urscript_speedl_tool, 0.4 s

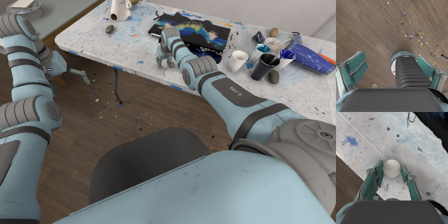R -25 527 611, -15 90 41, 94 0 35, 44. L -392 431 351, 0 100 0, 93 0 37, 120. Camera 561, 0 88 48, 100 0 0

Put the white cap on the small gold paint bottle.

speedl(in_tool([0.020, 0.001, -0.044, 0.00, 0.00, 0.00]), a=5) # right
rq_move(182) # right
speedl(in_tool([0.000, -0.001, -0.048, 0.00, 0.00, 0.00]), a=5) # left
rq_move(0) # left
